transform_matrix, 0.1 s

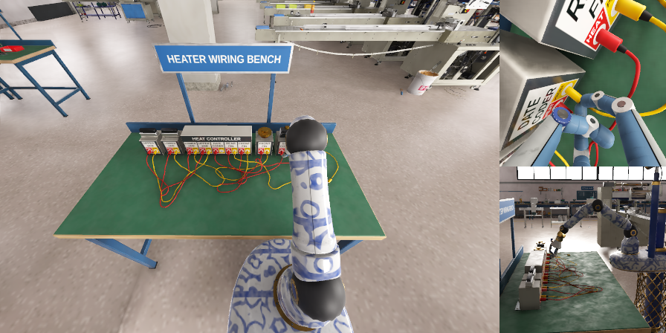R 694 -71 44, 45 0 -89, -89 -1 -45, 12, tips 0 28 101, 7 1 141, -8 1 142. Base. Head 0 49. Camera 18 151 712, 66 0 -75, 0 -100 0
matrix: 0.007 -0.893 0.450 0.694 -1.000 -0.008 0.000 -0.071 0.004 -0.450 -0.893 0.044; gripper: 0.012; thumb: 0.000 0.028 0.101; index: 0.007 0.001 0.141; middle: -0.008 0.001 0.142
base: 0.000 0.000 0.000
head: 0.000 0.851

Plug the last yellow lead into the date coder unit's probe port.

matrix: 0.007 -0.893 0.451 0.691 -1.000 -0.008 0.001 -0.071 0.003 -0.451 -0.893 0.042; gripper: 0.009; index: -0.005 -0.001 0.135; middle: 0.004 -0.001 0.136
